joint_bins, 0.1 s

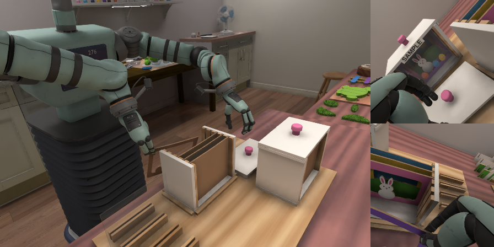R joints 108 54 -102 118 -136 77 -66, 495 -88 901, -4 37 -93, 81 -53 -25, 0, tips 13 33 104, 14 44 106, 6 37 56. L joints 67 52 -53 96 70 -82 74, 611 170 877, 0 0 -100, -99 12 0, 38, tips 13 -14 104, 18 -64 105, 4 -65 105. Torso joints 203. Base. Camera 877 -419 1207, -56 70 -43, 80 60 -7

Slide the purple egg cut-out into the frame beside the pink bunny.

133 125 124 130 124 130 124 0 128 128 128 128 128 128 128 128 128 128 128 128 128 129 128 128 120 128 128 128 128 128 128 128 128 128 127 128 128 128
